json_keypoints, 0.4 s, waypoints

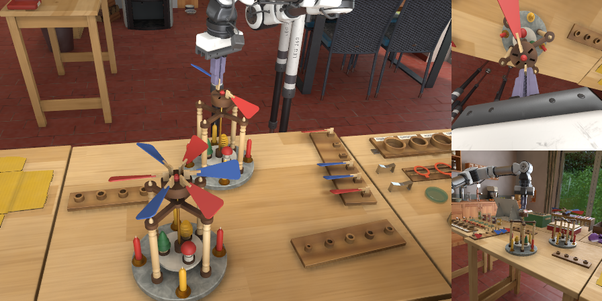R 713 -150 280, -3 -4 -100, 66 -75 1, 3. Base. Camera 1594 -136 703, -80 2 -59, -1 100 5
{"arm": {"points": [716.1, -145.7, 399.6, 705.0, -141.3, 279.6, 720.4, -158.6, 279.8]}, "base": [0.0, 0.0, 0.000]}

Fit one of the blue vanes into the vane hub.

{"arm": {"points": [719.6, -144.7, 395.4, 707.1, -141.3, 275.7, 720.5, -156.3, 275.5]}}
